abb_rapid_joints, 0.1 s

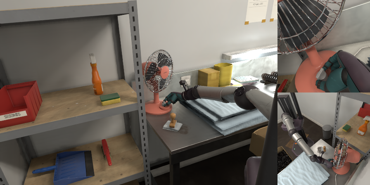R joints -30 92 38 19 28 36 -16, 618 614 851, -42 69 -58, 84 54 3, 15, tips 16 25 125, 15 65 125, 7 45 62, -10 43 56, -22 42 50. Torso joints 654. Camera -401 252 1382, 82 44 -38, 44 -89 -8
MoveAbsJ [-30.1,91.8,37.9,18.9,27.6,35.5,-16.4], vmax, fine, tool0;
g_MoveTo 14.8;
Set_thumb [16.3,25.1,124.9];
Set_index [15.1,64.8,125.2];
Set_middle [6.9,45.0,62.4];
Set_ring [-10.3,43.2,55.8];
Set_little [-22.0,41.7,50.5];
Set_torso [654.4];

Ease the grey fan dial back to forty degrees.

MoveAbsJ [-30.2,91.9,37.8,18.7,27.6,35.5,-16.3], vmax, fine, tool0;
g_MoveTo 0.0;
Set_thumb [15.5,38.2,120.9];
Set_index [16.2,54.8,122.2];
Set_ring [-10.7,42.7,55.5];
Set_little [-21.5,41.7,50.4];
